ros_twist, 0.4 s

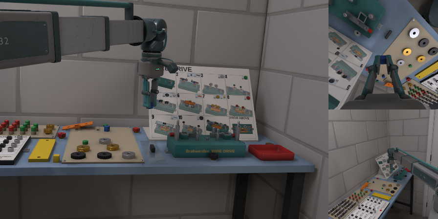R 646 -477 149, 3 -3 -100, -61 79 -4, 15. Base. Camera -416 -306 331, 96 -20 -19, -19 -98 6

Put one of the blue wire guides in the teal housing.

twist: {linear: {x: -0.063, y: -0.171, z: 0.092}, angular: {x: -0.02, y: -0.09, z: -0.68}}
gripper: {position: 0.009}
cmd_vel: {linear: {x: 0.000, y: 0.000}, angular: {z: 0.000}}
